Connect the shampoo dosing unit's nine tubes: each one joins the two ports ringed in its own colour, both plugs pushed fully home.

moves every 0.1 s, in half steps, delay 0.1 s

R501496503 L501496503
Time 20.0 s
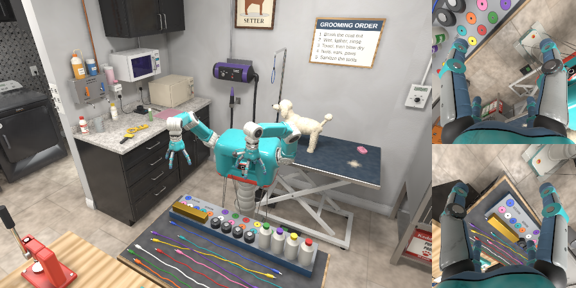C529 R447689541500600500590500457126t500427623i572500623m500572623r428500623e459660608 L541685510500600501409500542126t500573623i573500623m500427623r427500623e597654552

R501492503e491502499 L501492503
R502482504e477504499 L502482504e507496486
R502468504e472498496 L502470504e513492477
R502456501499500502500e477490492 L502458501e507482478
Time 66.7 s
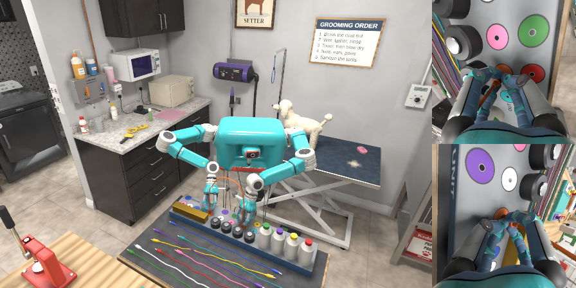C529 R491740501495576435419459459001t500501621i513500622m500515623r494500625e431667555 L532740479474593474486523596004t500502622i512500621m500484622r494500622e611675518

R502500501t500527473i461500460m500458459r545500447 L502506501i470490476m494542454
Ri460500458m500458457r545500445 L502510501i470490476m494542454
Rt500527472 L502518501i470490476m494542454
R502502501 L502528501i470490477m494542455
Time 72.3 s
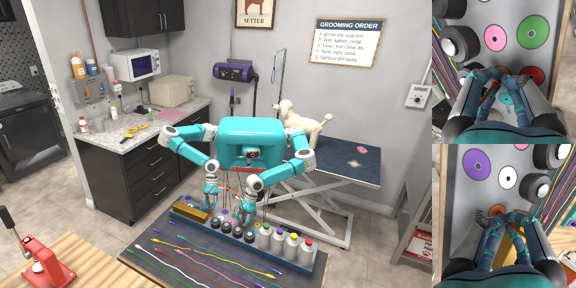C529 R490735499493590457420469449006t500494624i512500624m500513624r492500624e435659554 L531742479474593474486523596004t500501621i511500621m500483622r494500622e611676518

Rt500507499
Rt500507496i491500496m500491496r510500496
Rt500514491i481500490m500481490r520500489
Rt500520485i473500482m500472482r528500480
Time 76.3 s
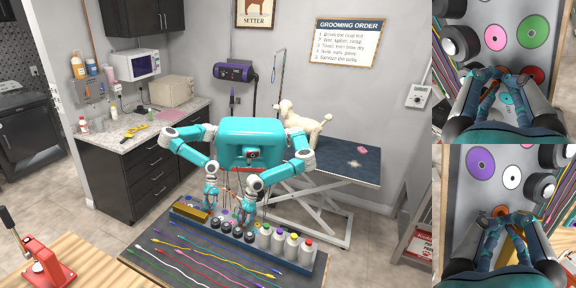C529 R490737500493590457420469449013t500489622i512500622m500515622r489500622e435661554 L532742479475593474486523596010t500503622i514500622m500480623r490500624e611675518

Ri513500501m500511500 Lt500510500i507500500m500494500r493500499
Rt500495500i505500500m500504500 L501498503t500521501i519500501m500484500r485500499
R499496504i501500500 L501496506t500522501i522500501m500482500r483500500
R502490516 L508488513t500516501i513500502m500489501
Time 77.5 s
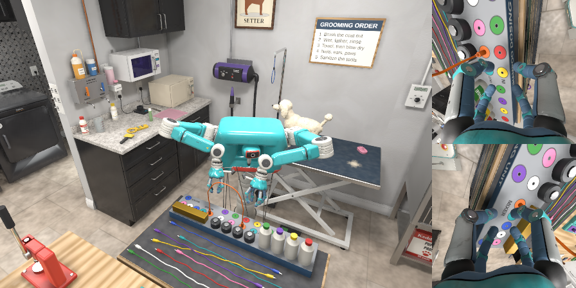C529 R499718517491596474431475432033t500477623i523500623m500523623r477500623e439647557 L549719498475590465476529593044t500528623i529500623m500471623r472500623e633656522

R533440493528480509500 L532406543491486503500
R534440496527480510500 L532406543491486503500
R534442496527480510500 L533410541491486503500
R529448495525482509500 L531418537492486504500e526448536
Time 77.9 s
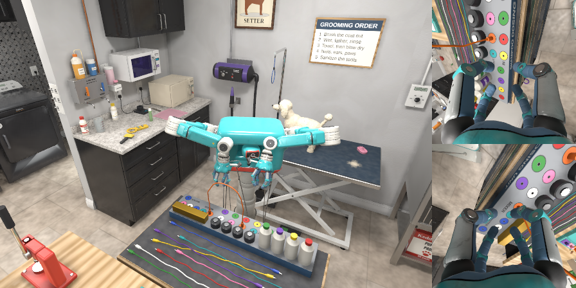C529 R506706516487599493444487418033t500477623i523500623m500523623r477500623e449643552 L556699507477587456466535587044t500528623i529500623m500471623r472500623e640644529

R525454495522484507500 L524426533493488503500
R521462497516486505500 L520438528494490501500
R516468498513490506500 L516450523494492501500
R513476499509492504500 L513462516496494502500
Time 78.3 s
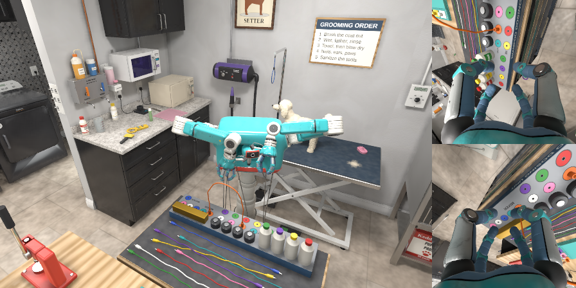C529 R511697516482598505454496412033t500477623i523500623m500523623r477500623e457641549 L561686513479584450458539582044t500528623i529500623m500471623r472500623e644636536

R510484499506494502500 L508474513
R504490501503498502500 L504486508498498499500
R500494500502500501500
R500498500 L499498502500500500500
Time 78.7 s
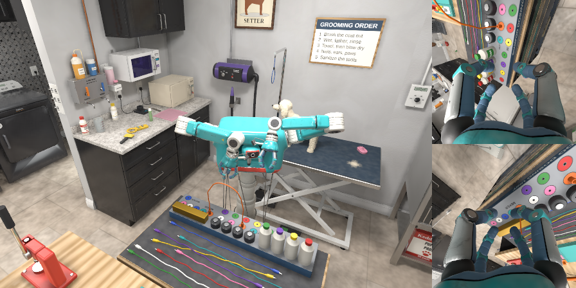C529 R512695515481598508456499410033t500477623i523500623m500523623r477500623e460641548 L562683514480583448456540581044t500528623i529500623m500471623r472500623e645634537

hold
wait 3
R499498502
hold
hold
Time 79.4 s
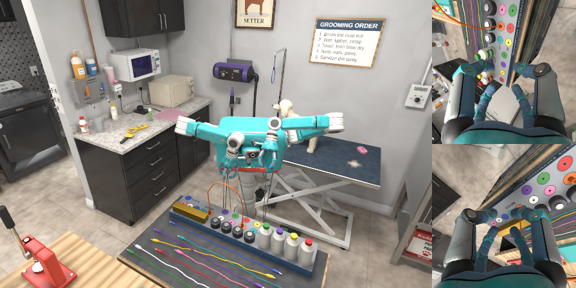C529 R512696515481598508456499410033t500477623i523500623m500523623r477500623e460641548 L562683514479583449456539581044t500528623i529500623m500471623r472500623e645634537

B501500501
B507500511
R500498500 B518500528
R502500494 L502500497 B528501548
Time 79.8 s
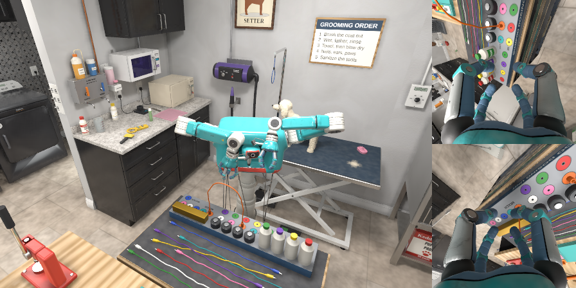C529 R513695512481598508458499409033t500477623i523500623m500523623r477500623e461641542 L563682512481583448455540580044t500528623i529500623m500471623r472500623e646634535

B534502562
B534503563
L501496503 B528505548
B517507522
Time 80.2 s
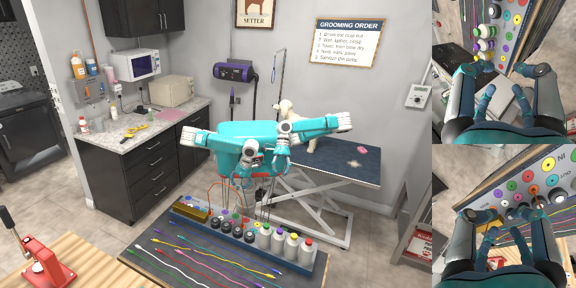C529 R530696490479598505475499403033t500477623i523500623m500523623r477500623e473641513 L580683500490583446441539571044t500528623i529500623m500471623r472500623e656634540

L497496505
R496494509
hold
hold
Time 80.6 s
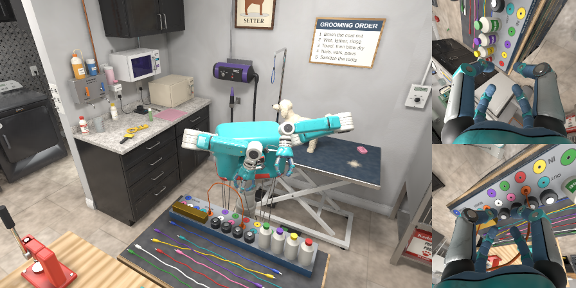C529 R530696490480598504474499403033t500477623i523500623m500523623r477500623e472641511 L579682499490583445441539571044t500528623i529500623m500471623r472500623e656634538

hold
hold
hold
R499498502
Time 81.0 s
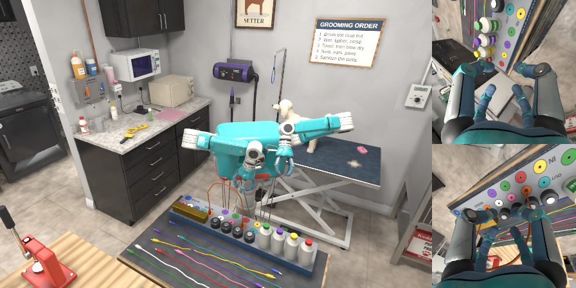C529 R530696490480598504474499403033t500477623i523500623m500523623r477500623e472641512 L579683499490583446442539571044t500528623i529500623m500471623r472500623e656634538

hold
hold
R492486495492498497500 L484496506497498501500 B500500500
R483476482482496495500 L470496509497496501500
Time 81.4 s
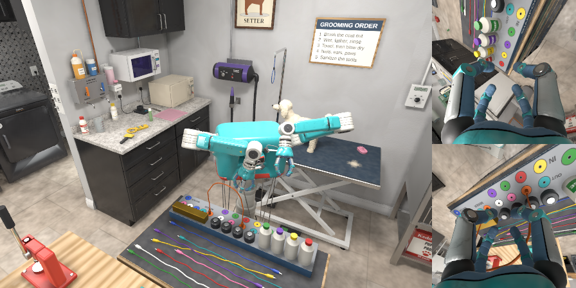C529 R529695489480598502475497403033t500477623i523500623m500523623r477500623e471641512 L578683499490583445441539570044t500528623i529500623m500471623r472500623e655634537

R471468471471494493500 L455496514496494499500
R460464459465492491500 L447498515494494501500
R455466449458490491500 L449498512494494501500
R451470444456488495500 L457496510497494501500
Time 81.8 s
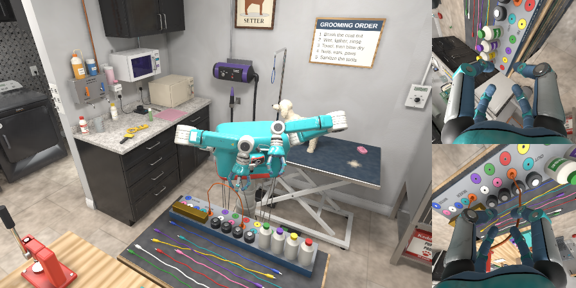C529 R521688479487596476480473406033t500477623i523500623m500523623r477500623e460638517 L568683501492581442438542566044t500528623i529500623m500471623r472500623e644631534

R450476441467484507500 L469496511497496501500
R450484438485482519500 L478496507497498501500
R451494432510484525500 L491498503
R451502429530488527500e537512476
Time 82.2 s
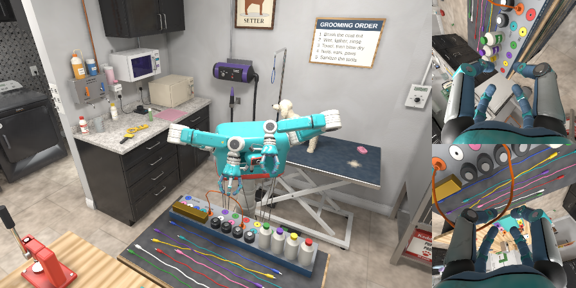C529 R510685465481591463495462408033t500477623i523500623m500523623r477500623e456639518 L562682502493580441436542564044t500528623i529500623m500471623r472500623e638629533

R451512432540492526500
R454518436541492525500
R456534443542492523500
R460552452542492523500
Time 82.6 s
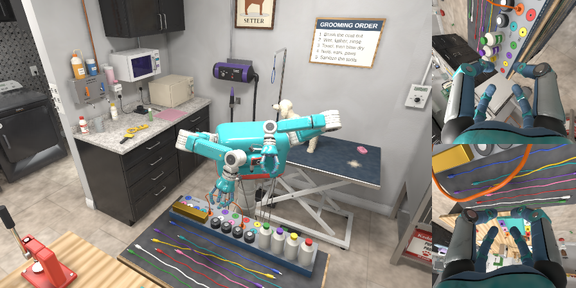C529 R499690451465593492505493400033t500477623i523500623m500523623r477500623e470646510 L563682502493580441436542565044t500528623i529500623m500471623r472500623e638629533

R462574477539492521500
R465590503534494518500
R466594516529496514500
R470596521526496512500e501554484
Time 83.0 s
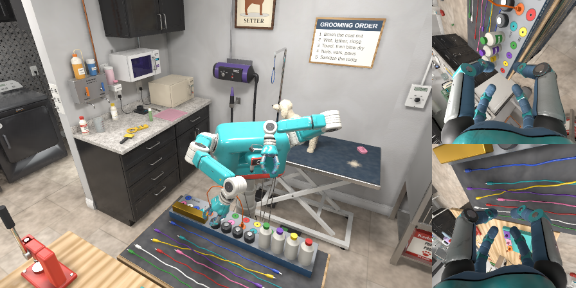C529 R491709450452587515509522403033t500477623i523500623m500523623r477500623e477660503 L562682502493580441436542565044t500528623i529500623m500471623r472500623e638630533

R468594520521496509500e493546488
R462592521519498508500
R452586521517498507500
R449574519516496505500
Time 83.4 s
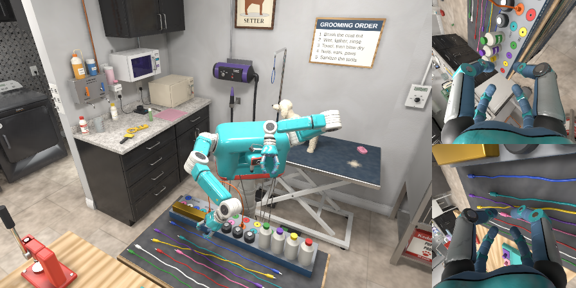C529 R482730454447580527509537408033t500477623i523500623m500523623r477500623e474671501 L563682502493580441436542565044t500528623i529500623m500471623r472500623e638629533

R446560520513498506500
R448548521511498505500
R454534522508498503500
R461524522505500503500
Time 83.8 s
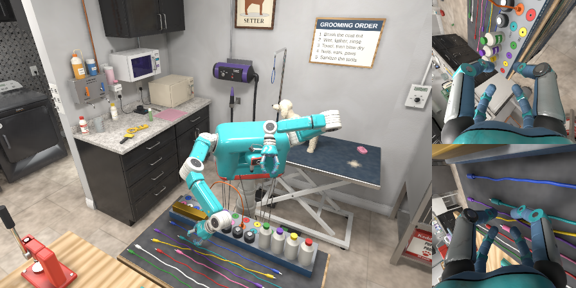C529 R471741459443576533510546411033t500477623i523500623m500523623r477500623e468677501 L563682502493580441436542565044t500528623i529500623m500471623r472500623e638629533

R468514520503500502500
R478508515
R489502509
hold
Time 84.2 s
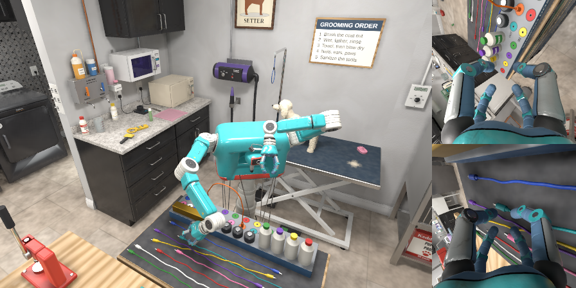C529 R466744462443574534509547412033t500477623i523500623m500523623r477500623e463678503 L562682502493580441436542565044t500528623i529500623m500471623r472500623e638629533

hold
hold
hold
R489502505e496494502
R478510512
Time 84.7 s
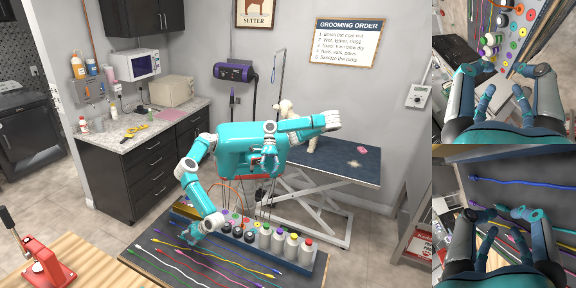C529 R465745462443574534509547412033t500477623i523500623m500523623r477500623e463677503 L563683502493580441436542565044t500528623i529500623m500471623r472500623e638630533

R469516518500502500500
R465520520
R470522516
R478520512
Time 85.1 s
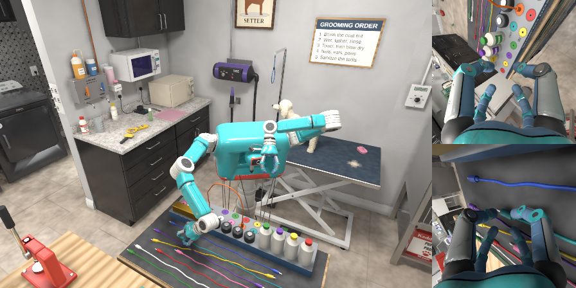C529 R458749466443574534508547412033t500477623i523500623m500523623r477500623e457678504 L562682502493580441436542565044t500528623i529500623m500471623r472500623e638630533

R487516508
R494512506
R494508506502502501500m500500501
Ri500500501
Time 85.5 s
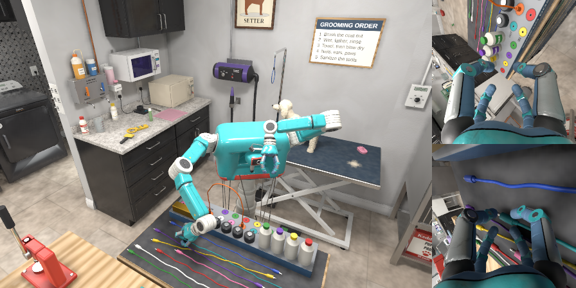C529 R457751466443575534508546412032t500477623i523500622m500523622r477500623e456679505 L563682502493580441436542565044t500528623i529500623m500471623r472500623e638630533

hold
R494508506
hold
R494506506t500505500i496500501m500496501r506500500
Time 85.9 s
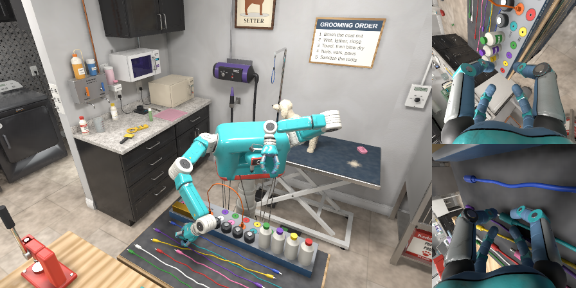C529 R457751466443575534508546412032t500477623i522500623m500522623r477500623e456679505 L563682502493580441436542565044t500528623i529500623m500471623r472500623e638630533

R497502505503496499500i496500500
R498498506503494499500t500505500i495500500m500501500
R500496507503496502500t500505500i494500500m500501500r506500500
R500498507t500505500i495500500m500501499r506500500
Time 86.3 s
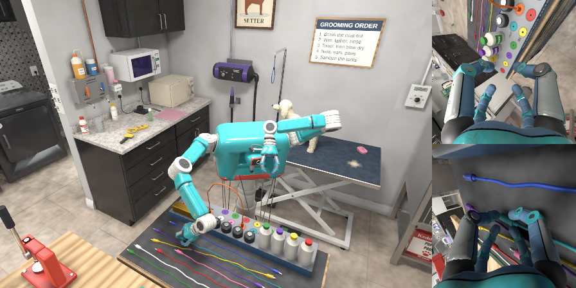C529 R457751466442575533510547412027t500483623i517500623m500523624r483500624e455678505 L563682502493580441436542565044t500528623i529500623m500471623r472500623e638630533

Rt500505500i494500500r506500500
R501502503t500505500i494500499r506500499
Rt500505500i494500500r506500500
Rt500505500i494500500r506500500
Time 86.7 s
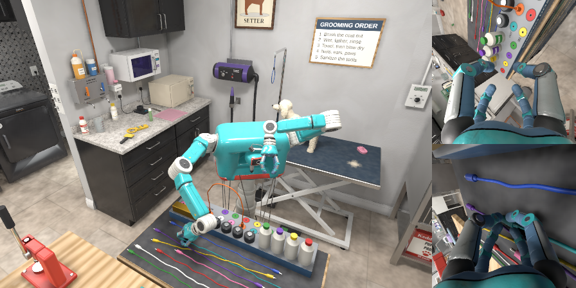C529 R457751466442574533510547412020t500489623i512500623m500523623r490500623e456679505 L563682502493580441436542565044t500528623i529500623m500471623r472500623e638630533

R499502504t500505500i494500500r506500500
R499504504t500505500i493500499r507500500
Rt500505499i492500500r504500500
R499506504t500506499i491500500r502500498
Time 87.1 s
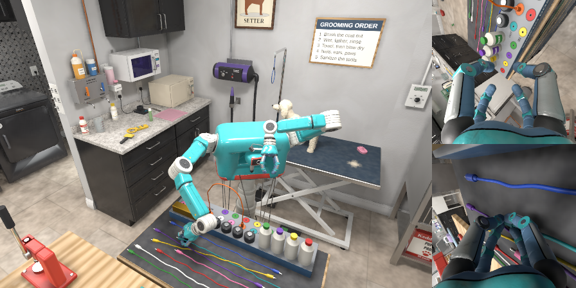C529 R457751466442574533510547412017t500493624i508500625m500523623r492500626e456679505 L563682502493580441436542565044t500528623i529500623m500471623r472500623e638630533

Rt500507499i490500499
R501508503t500508499
Rt500505497m500498499r507500497
R501506503501498498500t500509494i484500493m500491497r514500494
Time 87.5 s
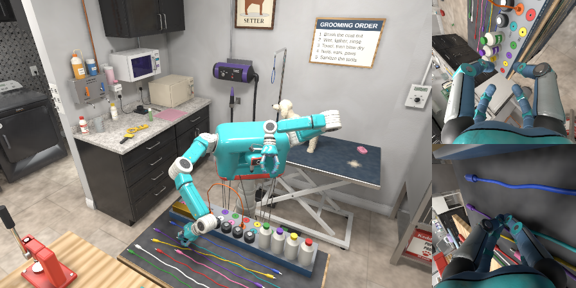C529 R457751466442574533510547412016t500494626i507500628m500523623r492500624e456679505 L563682503493580441436542565044t500528623i529500623m500471623r472500623e638630533

R501504503t500514491i476500488m500484494r521500490
R501502503t500511494i483500492m500490497r515500493
R499496504t500510495r514500493
R499490502
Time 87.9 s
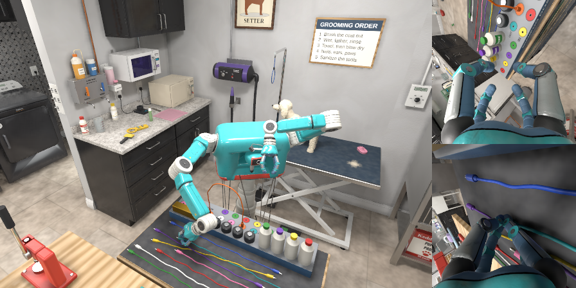C529 R457751467442574533511547412014t500494625i505500627m500521623r494500625e456678505 L563682502493580441436542565044t500528623i529500623m500471623r472500623e638630533

R500478500t500511494i483500492m500491497r514500493
R502472501i484500492m500493497
R502480501t500512494i483500492m500495498r515500492
Rt500513493i481500490m500496498r517500491
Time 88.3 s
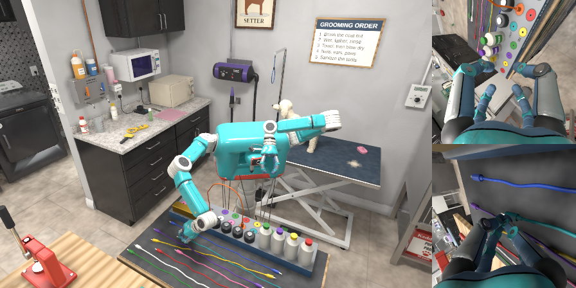C529 R457747466442574533511547413006t500493625i504500627m500513620r494500625e455676505 L563682502493580441436542565044t500528623i529500623m500471623r472500623e638630533

Rt500509495i488500493m500501501r511500493
Rt500507496i493500493m500505502r508500495
Rm500505502
Rt500506496i493500493r508500495
